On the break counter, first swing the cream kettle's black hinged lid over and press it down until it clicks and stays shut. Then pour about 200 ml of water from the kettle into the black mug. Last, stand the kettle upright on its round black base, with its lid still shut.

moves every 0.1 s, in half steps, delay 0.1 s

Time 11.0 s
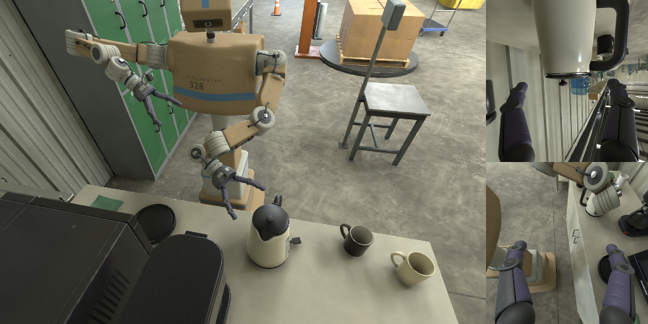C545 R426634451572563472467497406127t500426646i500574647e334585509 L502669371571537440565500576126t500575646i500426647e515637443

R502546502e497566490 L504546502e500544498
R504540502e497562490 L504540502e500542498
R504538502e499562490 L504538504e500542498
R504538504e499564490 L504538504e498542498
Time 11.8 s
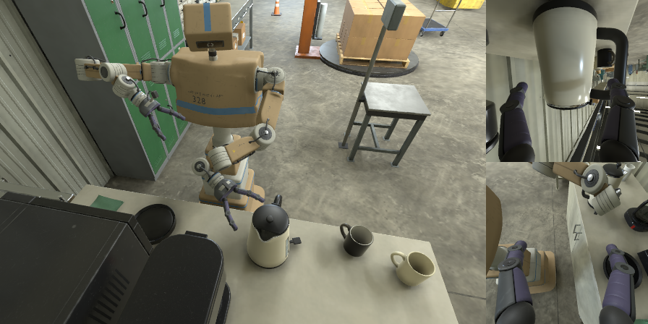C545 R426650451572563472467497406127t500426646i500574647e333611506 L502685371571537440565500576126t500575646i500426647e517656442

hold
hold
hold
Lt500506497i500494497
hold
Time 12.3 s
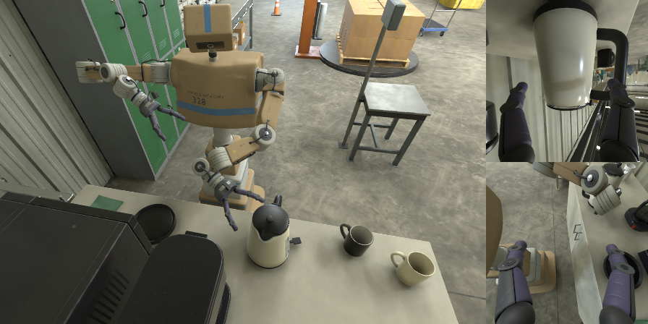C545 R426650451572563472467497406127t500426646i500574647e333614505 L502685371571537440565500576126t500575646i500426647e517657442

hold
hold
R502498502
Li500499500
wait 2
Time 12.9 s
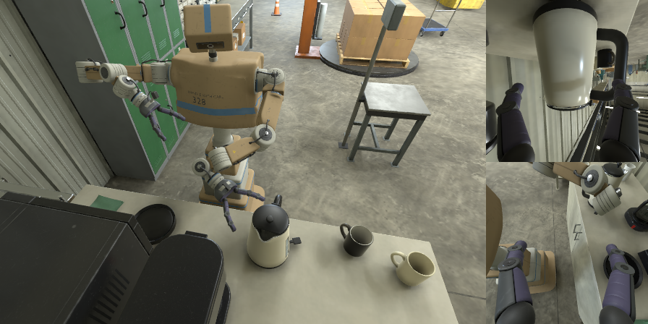C545 R426650451572563472467497406127t500426646i500574647e333614505 L502686371571537440565500576126t500581643i500419644e517657442

hold
hold
hold
L506498502
L508498503
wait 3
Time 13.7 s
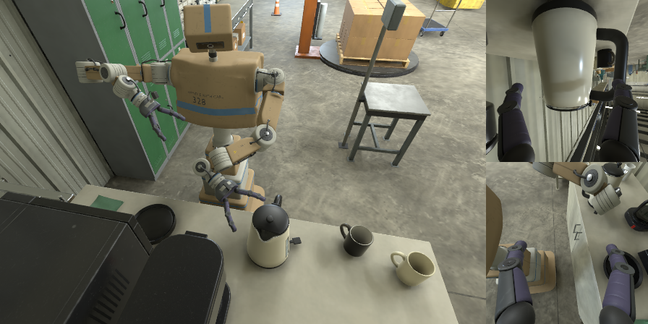C545 R426650451572563472467497406127t500426646i500574647e333614505 L503686371571537440565500576126t500581643i500420644e518657442

L512500497
L523502490
L536502476
L544500469502502502500
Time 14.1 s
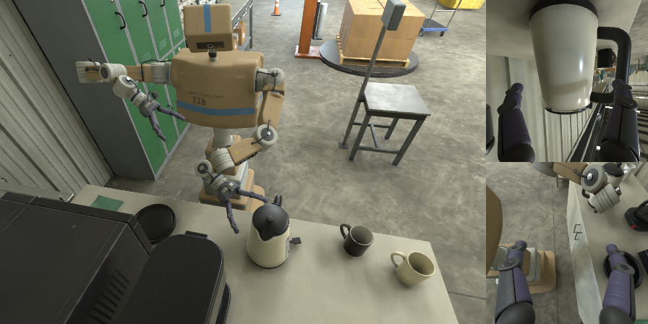C545 R426650451572563472467497406127t500426646i500574647e333614505 L505686369571537440565500576126t500581643i500420644e519657441

L551498463
L548496465
L540494471
L530494478
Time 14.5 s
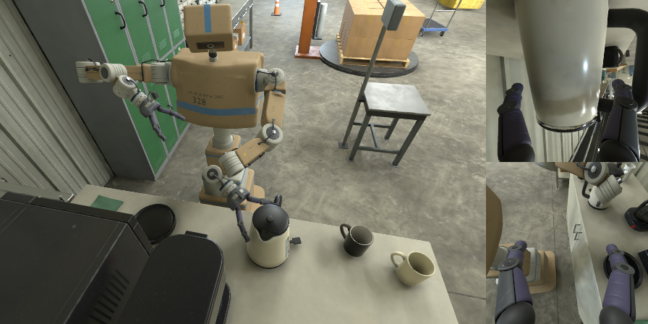C545 R426650451572563472467497406127t500426646i500574647e333614505 L515686361570538440565500576126t500581643i500420644e524654439

L525494484
L521492487
L517492491
L512494495
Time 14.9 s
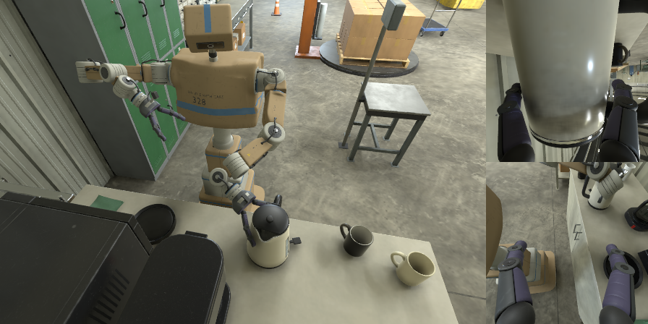C545 R426650451572563472467497406127t500426646i500574647e333614505 L519685357570538440565500576126t500581643i500420644e526653439

hold
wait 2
Lt500489503i500511503
hold
hold
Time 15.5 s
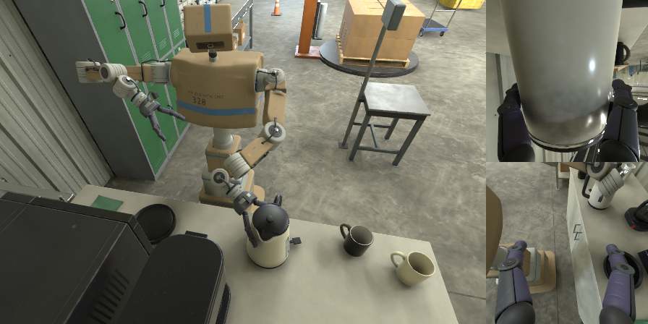C545 R426650451572563472467497406127t500426646i500574647e333614505 L520685357570538440565500576126t500579644i500421645e526653438

Lt500495501i500501501
Lt500497500
hold
Lt500501500i500503501
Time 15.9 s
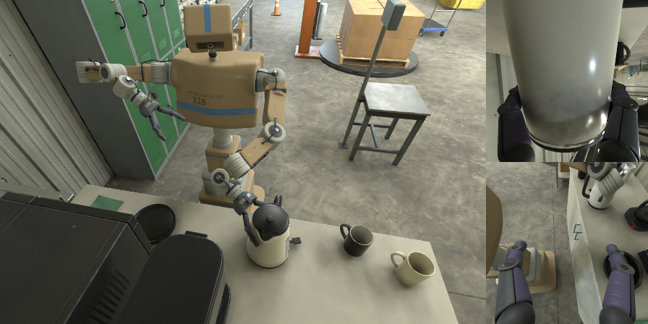C545 R426650451572563472467497406127t500426646i500574647e333614505 L520685356570538440565500576126t500569646i500426646e526653438

Lt500491503i500521505
Lt500478505i500539506
Lt500469504i500551504
hold
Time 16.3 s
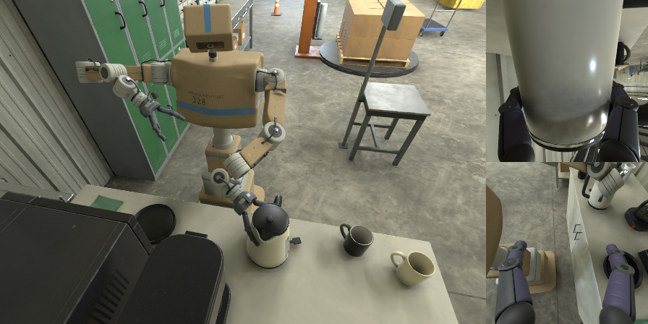C545 R426650451572563472467497406127t500426646i500574647e333614505 L519685356570538440565500576121t500568647i500430647e526652438

Lt500469503i500548503
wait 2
L506490504
L506480502
L506462502
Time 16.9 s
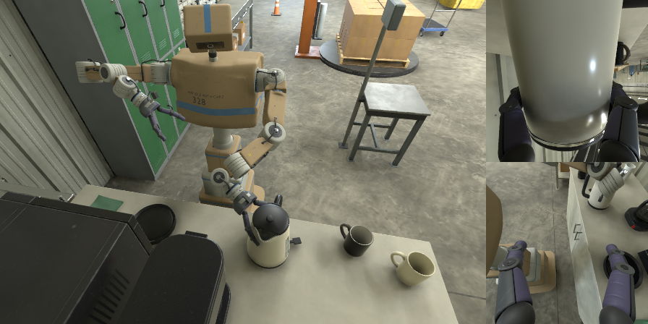C545 R426650451572563472467497406127t500426646i500574647e333614505 L520685357570538440565500576120t500567647i500431647e526653438

L504444504
L507428511
L515426513500502500500
L525432514500504500500
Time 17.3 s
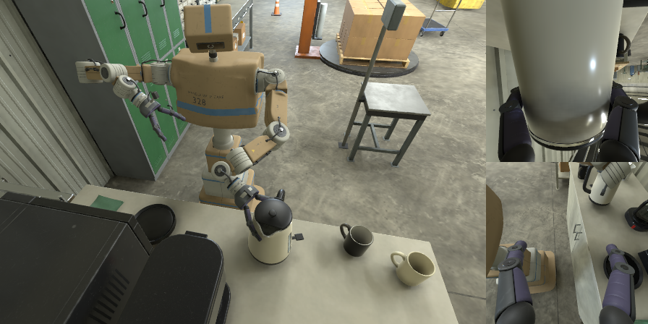C545 R426650451572564472467497406127t500426646i500574647e333614506 L521675357570538440565500576120t500567647i500431647e529651438

L531446514
L525460514502502498500
L515470511
hold
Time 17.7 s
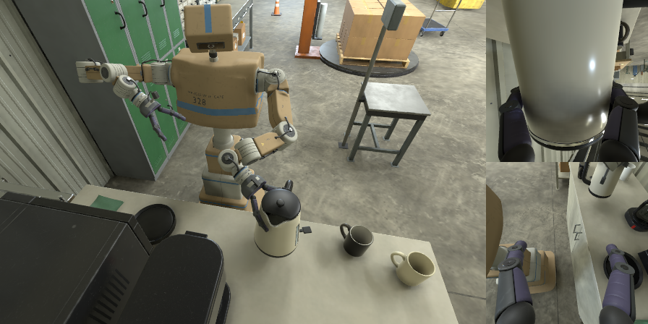C545 R427650451572564472467497406127t500426646i500574647e333614506 L527666359568539438567500574120t500567647i500431647e536651437

hold
hold
hold
L507490509500502500500
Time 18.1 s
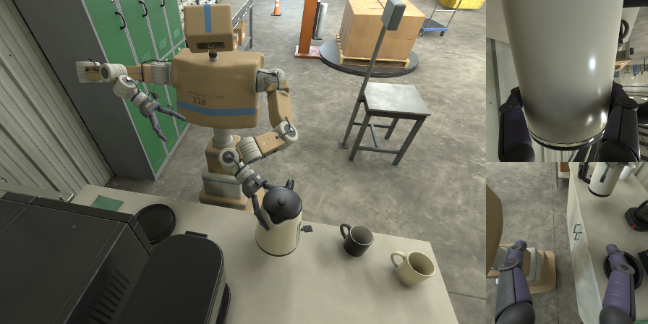C545 R426650451572564472467497406127t500426646i500574647e333614506 L527666359568539438567500574120t500567647i500431647e537651437

L519486513500504500500
L541482521500506500500
L558478528502508500500
L580474536502510500500
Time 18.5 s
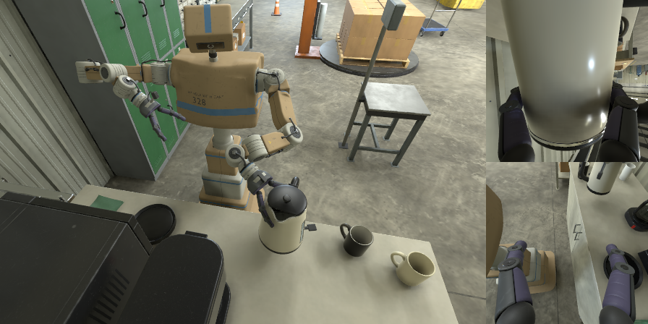C545 R426650451572564472467497406127t500426646i500574647e333614506 L532664361566539436570501572120t500567647i500431647e542654439

L591468540500512498500
L597466543500514498500
L599464545500514500500
L597466545500514500500
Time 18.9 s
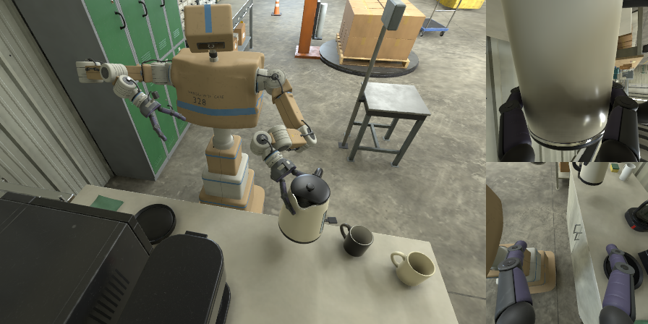C545 R427650451572564472467497406127t500426646i500574647e333614506 L551659368559539429576501564120t500567647i500431647e559663447

L599466543500512498500
L600468539502512496500
L604468535504512496500
L602474531504512494500
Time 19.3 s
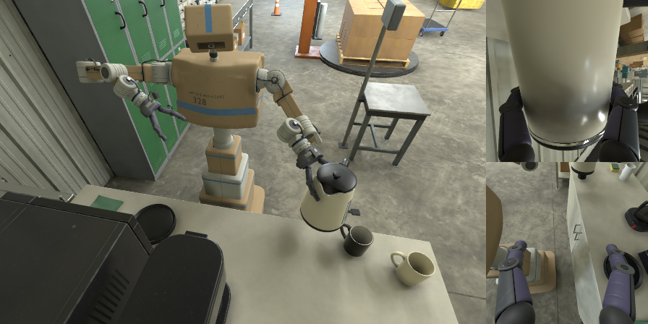C545 R427650451572564472467497406127t500426646i500574647e333614505 L572655376552540424583499556120t500567647i500431647e569672459

L604478527505512492500
L603482521507512490500
L603488515511510491500
L601490511511510489500
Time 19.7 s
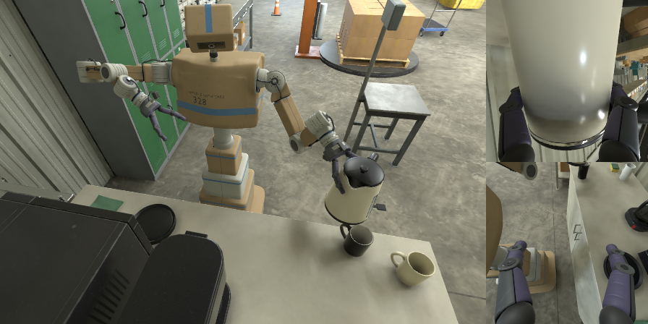C545 R427650451572564472467497406127t500426646i500574647e333614506 L594653379546541421588493548120t500567647i500431647e564680463

L604488509511510489500e522466477
L602488509511512489500e547460487
L601490511513512487500e566456500
L590500508517510483500e577464523
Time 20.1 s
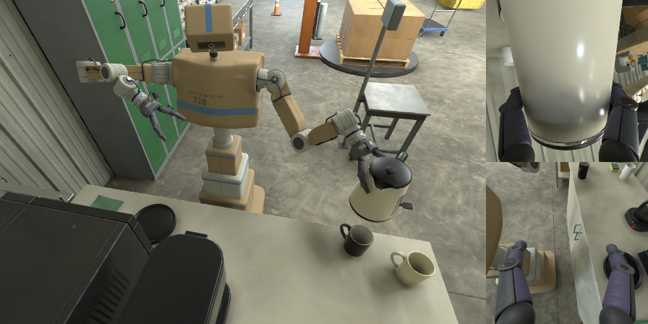C545 R427650451572564472467497406127t500426646i500574647e333614506 L615654380542544421591484539120t500567647i500431647e565675459

L570506501520508477500e577474539
L543516493522508473500e565484547
L517524491526504472500t500470502i500549502e551490542
L493528487526502472500e540492537
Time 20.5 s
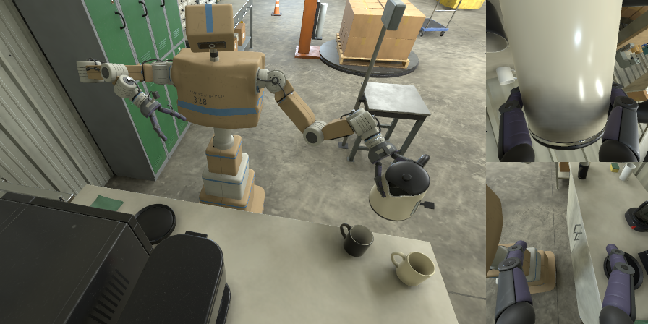C545 R427650451572564472467497406127t500426646i500574647e332614506 L629659379544548424589465530119t500567647i500431647e578670465

L481532485524500470500e534492532
L477534484524500470500e530488526
L475534488524500470500
L477530490522500473500
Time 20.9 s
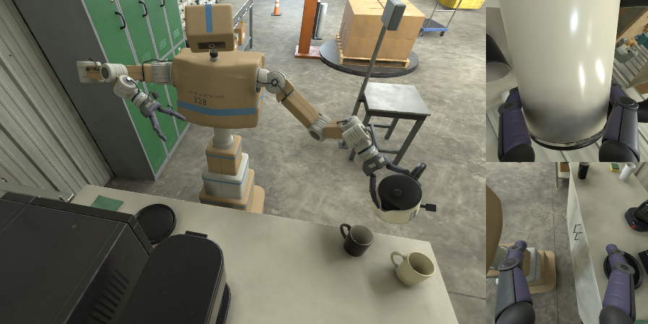C545 R427650451572564472467497406127t500426646i500574647e332614506 L626667375554551433580444522119t500565648i500430647e585669471

L480522493518500477500
L486514497513500483500
L490504501511502489500
L494496504507502492500
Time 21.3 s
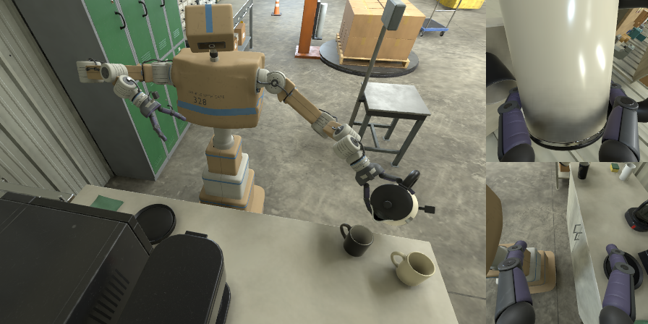C545 R427650451572564472467497406127t500426646i500574647e332614506 L623674373560550438573433516119t500565648i500429646e588665473

hold
hold
hold
hold
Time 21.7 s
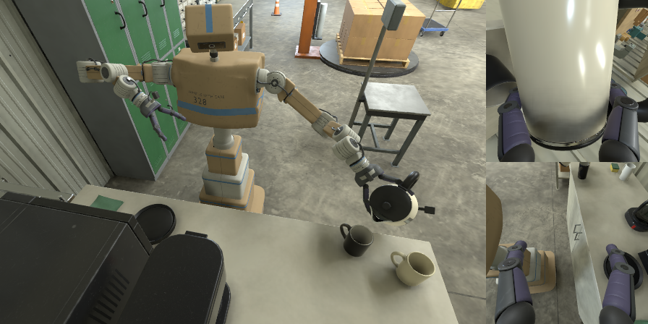C545 R427650451572564472467497406127t500426646i500574647e332614506 L623674373560550438572432515119t500565648i500429646e588665473

L496490506504500494500
L496488506t500473502i500552503
L495476508507498490500
L493464508509498487500
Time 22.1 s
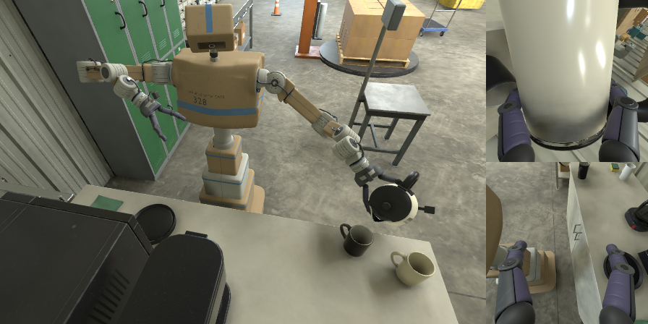C545 R427650451572564472467497406127t500426646i500574647e332614506 L623674373561551439572432514119t500565648i500429646e588665473

L492464505511498483500
L490472503513500481500
L492476501515500479500
L492474499517500479500
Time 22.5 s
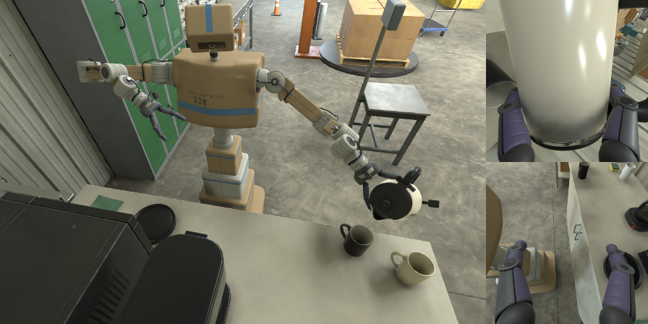C545 R427650451572564472467497406127t500426646i500574647e332614506 L622669373566548442565425511119t500565648i500429646e589662471

L490472499518500477500
L488474501517500479500
L488476501517500479500
L488478499517500481500
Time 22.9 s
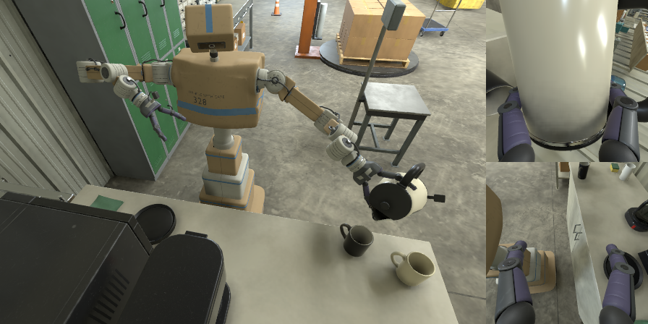C545 R427650451572564472467497406127t500426646i500574647e332614506 L621666372572546447555417503119t500565648i500429646e589657467

L490480501513500483500
L492482503511500485500i500553503
hold
hold
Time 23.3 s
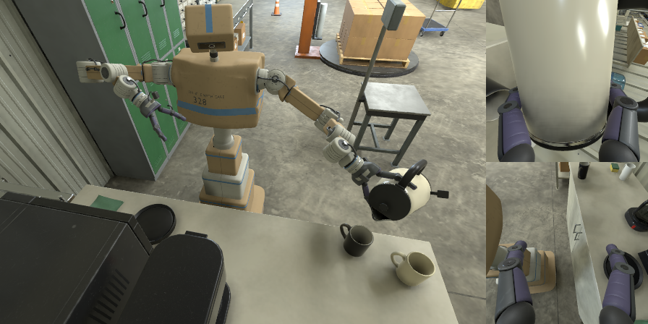C545 R427650451572564472467497406127t500426646i500574647e332614506 L620664371576543451548412497119t500565648i500429646e588654464

L496492506504502494500t500470501i500552502
hold
hold
hold
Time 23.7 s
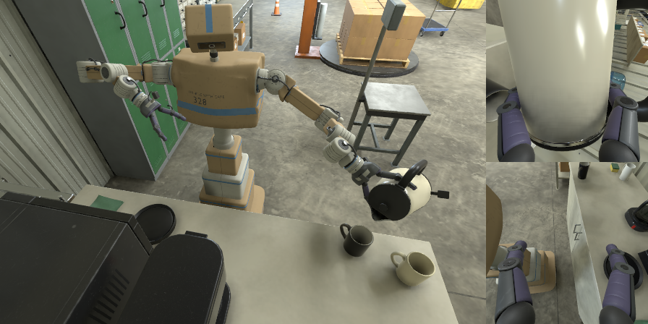C545 R427650451572564472467497406127t500426646i500574647e332614506 L620664371575543450548412496119t500563648i500428646e588654464

hold
L493490508
L491488509
L489488509
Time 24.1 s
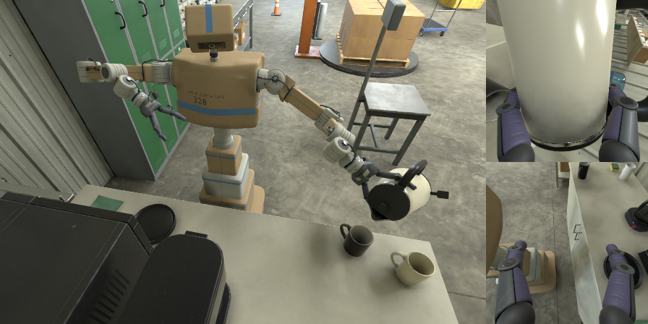C545 R427650451572564472467497406127t500426646i500574647e332614506 L620664371575543450548412496119t500563648i500427646e588654464

hold
L496490506
hold
hold
